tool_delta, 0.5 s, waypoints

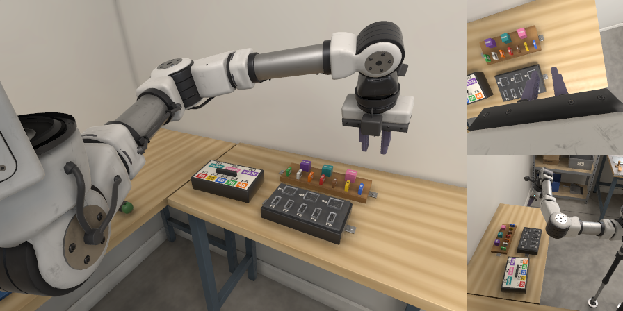R 278 273 506, 27 91 30, 82 -5 -58, 26. Camera 496, -4 47 88, 100 8 0

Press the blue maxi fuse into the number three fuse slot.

R556486641507491500500
